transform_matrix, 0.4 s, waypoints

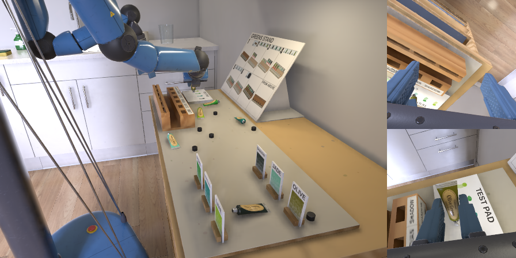R 608 51 86, 38 74 -56, 89 -46 0, 25. L 435 139 141, 17 -3 -99, 0 100 -3, 94. Base. Camera -3 -861 387, 50 75 -43, 83 -56 -3
right matrix: 0.259 0.887 0.383 0.608 0.493 -0.462 0.737 0.051 0.830 -0.002 -0.557 0.086; gripper: 0.025
left matrix: -0.986 0.002 0.166 0.435 -0.003 0.999 -0.033 0.139 -0.166 -0.033 -0.986 0.141; gripper: 0.094
base: 0.000 0.000 0.000

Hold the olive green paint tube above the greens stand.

right matrix: 0.258 0.887 0.383 0.607 0.494 -0.462 0.736 0.051 0.830 -0.001 -0.557 0.076; gripper: 0.021
left matrix: -0.986 0.002 0.166 0.434 -0.003 0.999 -0.033 0.139 -0.166 -0.033 -0.986 0.141
